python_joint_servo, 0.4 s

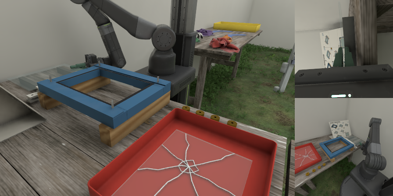R joints 54 69 128 -34 -105 80, 382 -326 32, 94 -35 0, 0 0 -100, 4. Torso joints 413. Base. Camera 904 496 336, -73 -51 -46, -58 82 1
arm.servo_j([0.939, 1.210, 2.233, -0.600, -1.825, 1.402])
arm.gripper.move(0.004)
torso.move(0.413)
base.move(0.000, 0.000, 0.000)

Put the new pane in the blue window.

arm.servo_j([0.935, 1.131, 2.264, -0.590, -1.793, 1.429])
arm.gripper.move(0.000)
